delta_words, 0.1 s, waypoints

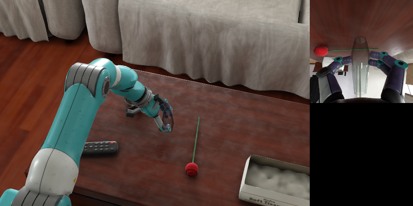R 21 1056 891, 59 81 0, 1 0 100, 32, tips 0 -26 108, 10 22 109, -10 20 109. Camera 1124, -2 74 68, 100 2 0

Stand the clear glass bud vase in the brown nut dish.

R left 44 up 44 away 67 ccw 23 close 16t500505498i500494498m500496499
